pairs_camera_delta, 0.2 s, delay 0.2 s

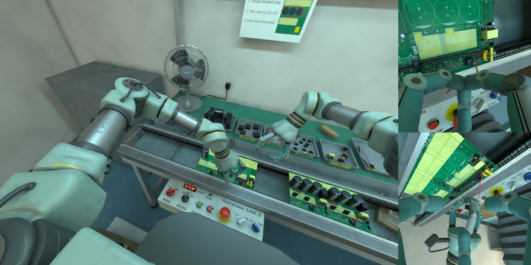R 259 77 610, -51 73 46, -13 46 -88, 55, tips 0 -36 137, 31 18 137, -31 17 136. L 150 182 631, 43 72 54, 90 -36 -23, 0, tips 0 6 134, 6 -4 134, -6 -4 134. Base. Head 22 42. Camera 679, 3 -73 -68

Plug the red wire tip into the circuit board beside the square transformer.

R: position x=+0 y=+0 z=+0 grip=+1 thumb thumb_x=+0 thumb_y=+0 thumb_z=+0 index index_x=+0 index_y=+0 index_z=+0 middle middle_x=+0 middle_y=+0 middle_z=+0 | L: position x=+4 y=-3 z=+2 rotation rx=-2.8 ry=+17.1 rz=-6.1 thumb thumb_x=+0 thumb_y=-10 thumb_z=-7 index index_x=-13 index_y=+8 index_z=-12 middle middle_x=+14 middle_y=+9 middle_z=-12 | base forward=+0 left=+0 turn_left=+0.0 | head pan=-0.1 tilt=+0.0
